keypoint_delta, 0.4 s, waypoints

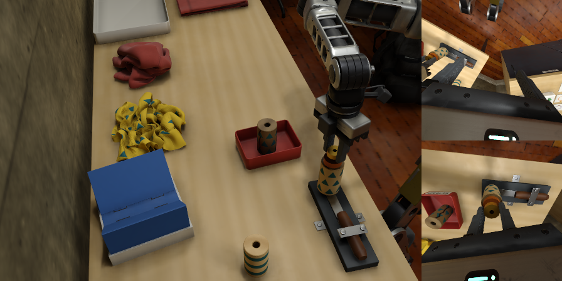R 216 692 640, 0 100 0, 48 0 -88, 30. L 450 493 457, 0 100 0, 47 0 -88, 110. Base. Camera 846, -5 71 71, 100 7 0

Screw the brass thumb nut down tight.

R500500500531500475468500525 B500500500
